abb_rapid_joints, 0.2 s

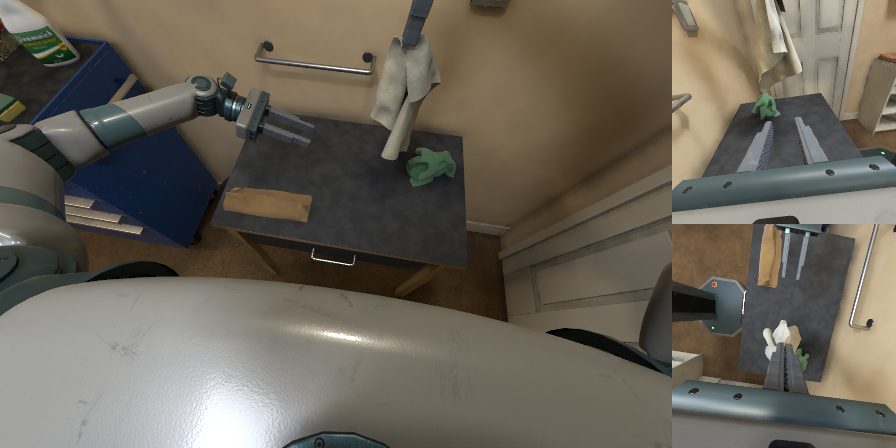R joints 105 22 -79 95 106 -100 -14, 581 -43 1231, 1 9 -100, 100 0 1, 3. L joints 55 55 -72 93 143 -52 -88, 581 159 973, 0 -94 -34, -100 0 0, 39. Torso joints 770. Base. Camera 116 11 1472, 41 6 -91, 15 -99 0
T_ROB_R: MoveAbsJ [104.9,22.4,-79.3,94.8,106.3,-99.6,-13.9], vmax, fine, tool0;
T_ROB_R: g_MoveTo 2.5;
T_ROB_L: MoveAbsJ [54.6,55.2,-72.3,93.2,142.9,-52.0,-88.5], vmax, fine, tool0;
T_ROB_L: g_MoveTo 39.2;
Set_torso [770.3];
Set_base [0.0,0.0,0.0];

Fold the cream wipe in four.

T_ROB_R: g_MoveTo 3.2;
T_ROB_L: MoveAbsJ [55.2,54.8,-72.0,94.6,142.9,-51.0,-86.8], vmax, fine, tool0;
Set_base [-0.2,0.0,0.0];
